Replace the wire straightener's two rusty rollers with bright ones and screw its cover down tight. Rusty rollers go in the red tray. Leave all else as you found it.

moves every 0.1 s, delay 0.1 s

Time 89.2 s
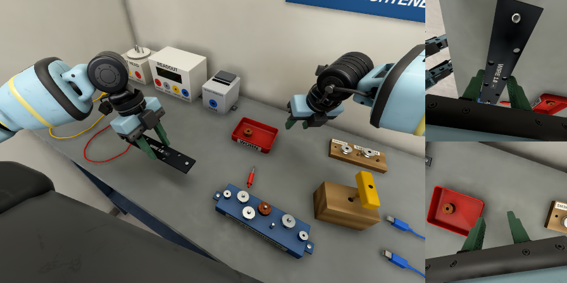C550 R567602347499594534600500504041e603534262 L466602325529594482552500586043e384565299

R548505486500490500500
R548507487499490500500
R545509487499490500500e521506478
R541511488500491500500
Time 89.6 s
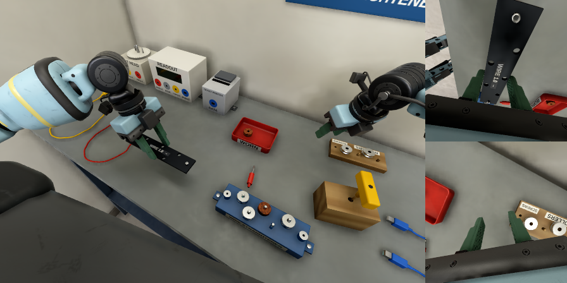C550 R588604340493594533598500519044e616537251 L466602325529594482552500586043e384565299

R532509491500493500500
R522506494500496500500
R511502497500498500500
R503501499
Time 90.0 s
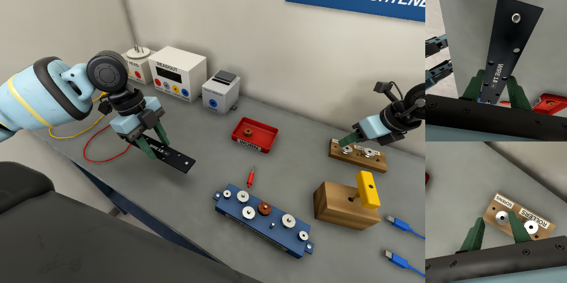C550 R602608336490594532596501529044e622540244 L466602325529594482552500586043e384565299

hold
hold
R502507499500500500497
R504513499
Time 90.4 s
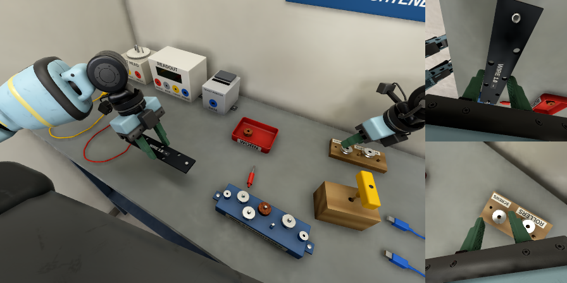C550 R603608336489594532595501530044e622540244 L466602325529594482552500586043e384565299

R504516499
R502514500
R500513500
R499510500
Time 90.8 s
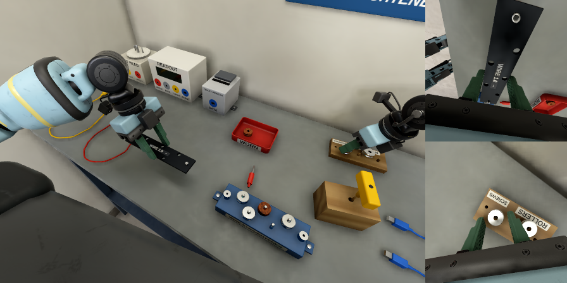C550 R605615335489594532595501530041e622543244 L466602325529594482552500586043e384565299

R499506500
hold
R500500500
R500500500500500500477
hold
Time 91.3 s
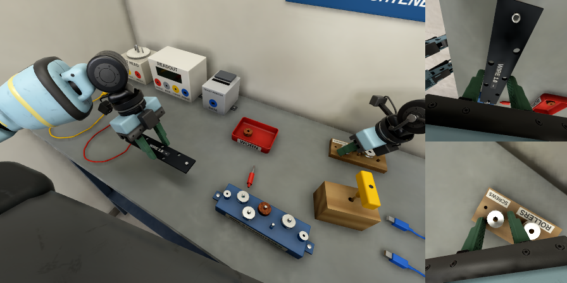C550 R604617335490594532595501530041e622545245 L466602325529594482552500586043e384565299

hold
hold
hold
hold
R500491499
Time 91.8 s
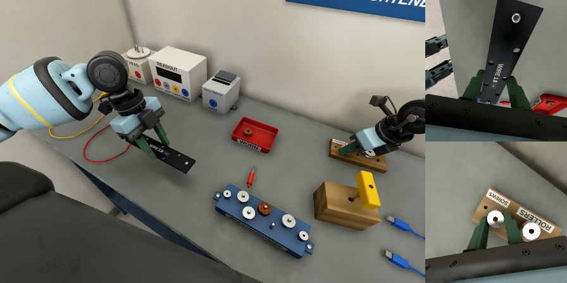C550 R604617335490594532595501530029e622545245 L466602325529594482552500586043e384565299

R498482498500501500500
R491476493500503500500
R483476486500506499500
R476474480500509499500
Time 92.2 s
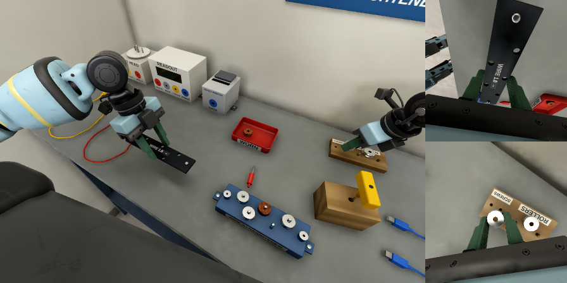C550 R602609333491594532596500527029e623541243 L466602325529594482552500586043e384565299

R471471476500510500500e505476489
R468472474500511501500e503475490
R467475473499512501500
R465481471499513500500
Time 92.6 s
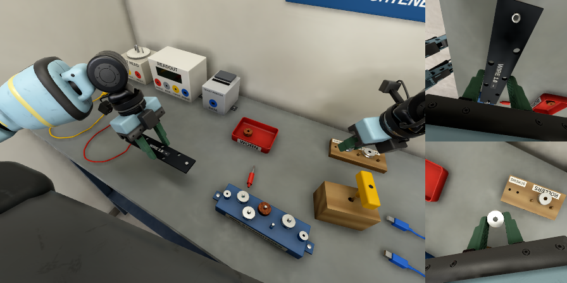C550 R591599325496594534599500514029e625532238 L466602325529594482552500586043e384565299

R463485470499513500500
R462491469500513500500
R462495469500514500500e491487508
R462500469499514500500e486487514
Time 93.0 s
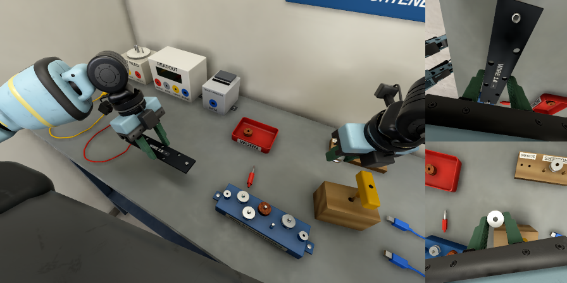C550 R573592310503594534600500492029e624525238 L466602325529594482552500586043e384565299

R461503469499514501500e484489517
R462508469499514501500
R463509470500514500500
R463515470500514500500
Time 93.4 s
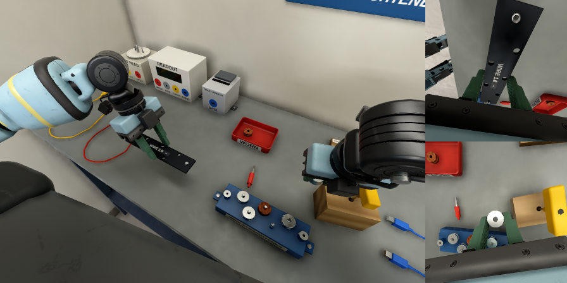C550 R556593297510594532596500471029e618520245 L466602325529594482552500586043e384565299

R464517470500513500500e470503530
R466519472500512500500e467504531
R469519475500511500500
R477515481499509501500
